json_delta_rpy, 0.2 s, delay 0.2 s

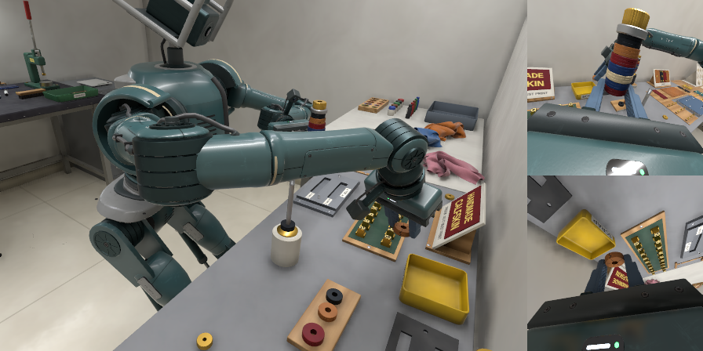R 578 -226 140, 31 39 -87, -78 63 1, 32. L 393 -91 220, 64 -77 1, -77 -64 1, 35. Base. Camera 412 -758 478, -17 87 -46, 98 22 5

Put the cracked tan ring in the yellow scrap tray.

{"right": {"position": {"x": 29.2, "y": -0.6, "z": -24.3}, "rotation": {"roll": 0.0, "pitch": -0.2, "yaw": -2.0}, "grip": 0.00}, "left": {"grip": 0.00}}
